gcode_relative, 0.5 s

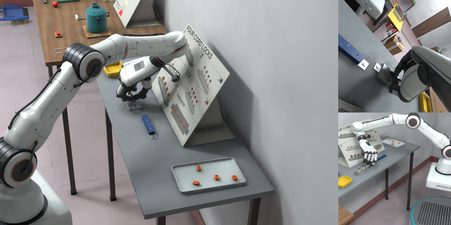R 621 247 15, 6 31 -95, -94 35 5, 0, tips 24 58 154, 26 76 156, 9 64 89, -15 61 80, -31 59 73. Base. Camera -268 -1226 1077, 49 68 -55, 82 -58 1

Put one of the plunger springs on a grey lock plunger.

G91 G1 X-0.4 Y-1.2 Z9.0
